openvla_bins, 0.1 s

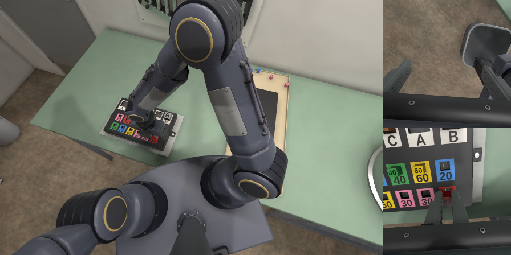R -156 30 713, 0 40 91, 95 29 -13, 13. L -496 142 360, 0 40 91, 94 -32 14, 110. Base. Head -15 66. Camera 744, 0 -41 -91

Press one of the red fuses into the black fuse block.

128 129 129 128 128 128 0 128 128 128 128 128 128 255 128 128 128 128 128
